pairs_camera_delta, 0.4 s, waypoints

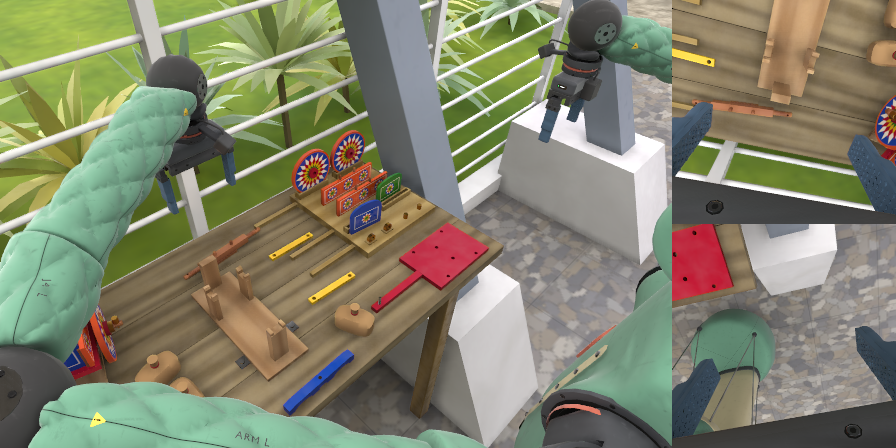R 474 -209 1022, 0 74 67, 73 -46 51, 110. L -243 -59 879, 0 74 67, -73 46 -51, 110. Base. Camera 833, 0 -74 -67

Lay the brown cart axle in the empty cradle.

R: position x=+1 y=+1 z=-2 rotation rx=+0.2 ry=+0.0 rz=+0.0 | L: position x=+1 y=+0 z=-3 rotation rx=+0.2 ry=+0.0 rz=+0.0 | base forward=+15 left=-5 turn_left=-0.5
